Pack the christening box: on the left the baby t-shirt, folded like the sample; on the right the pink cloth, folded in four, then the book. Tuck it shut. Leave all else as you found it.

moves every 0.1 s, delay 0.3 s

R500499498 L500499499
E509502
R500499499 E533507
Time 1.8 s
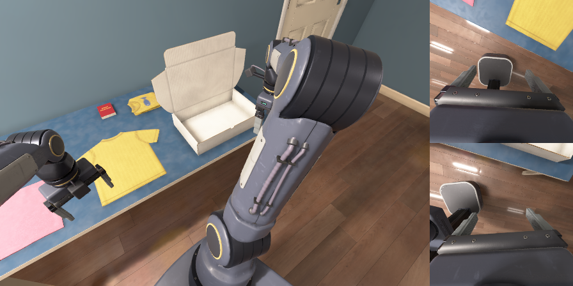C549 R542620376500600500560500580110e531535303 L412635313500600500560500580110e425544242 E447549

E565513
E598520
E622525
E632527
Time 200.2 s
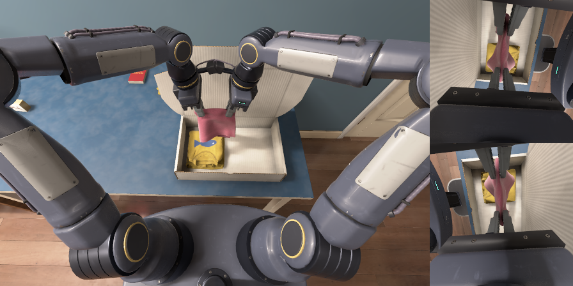C560 R509627350478598500501500600008e581548302 L488627350522598499499499400008e420545300 E500560

B501464500
B501470500
B500474500
R499499499 B500479500
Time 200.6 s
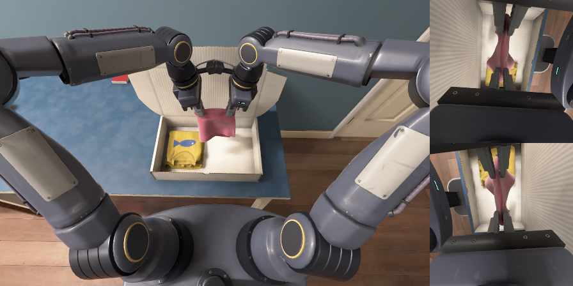C560 R509627350478598500501500600008e581548302 L488627350522598499500499400008e420545300 E500560

B500485500
B500490500
hold
hold
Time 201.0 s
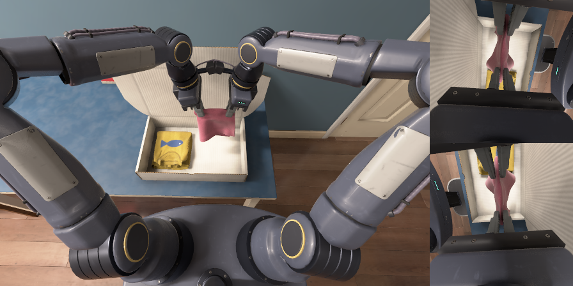C560 R509627350478598500501500600008e580548302 L488627350522598499500499400008e420545300 E500560

hold
hold
hold
hold
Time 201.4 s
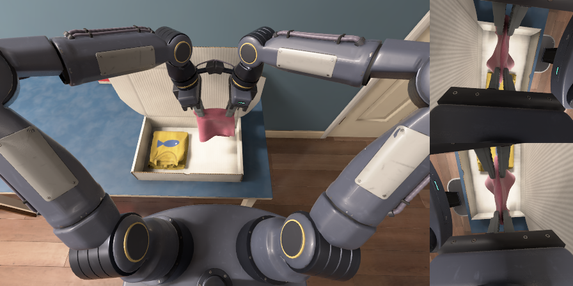C560 R509627350478598500501500600008e581548302 L488627350522598499500499400008e420545300 E500560

hold
hold
hold
hold
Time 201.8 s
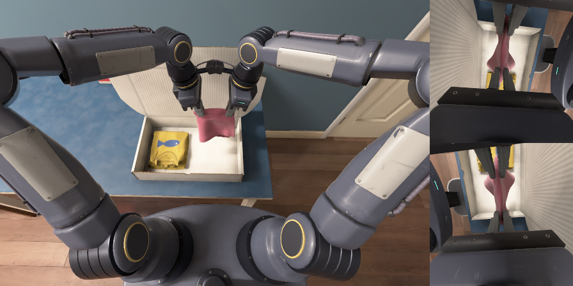C560 R509627350478598500501500600008e581548302 L488627350522598499500499400008e420545300 E500560

hold
hold
hold
hold
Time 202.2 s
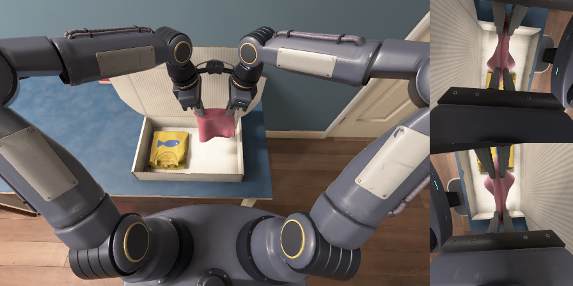C560 R509627350478598500501500600008e581548302 L488627350522598499500499400008e420545300 E500560

R499501499502500500500 L499501499503500500500
R498503499505500500500 L498503500505499500500
R498505500507501500500 L498505500507499500500
R498506501507501500500 L498506501508499500500
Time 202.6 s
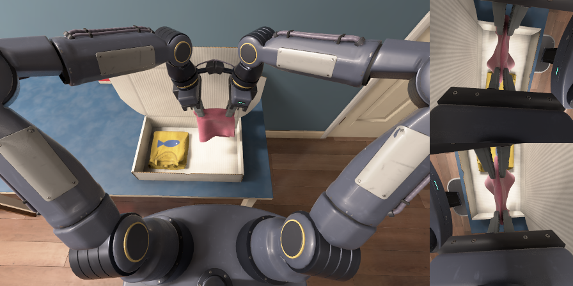C560 R509627350478598500501500600008e581548302 L488627350522598499500499400008e420545300 E500560

R498507501508501500500 L498508501508499499500
R498509502509501500500 L497509502509499499500
R498510503510501500500 L497510503511499500500
R498511503511502500500 L498511503511499500500
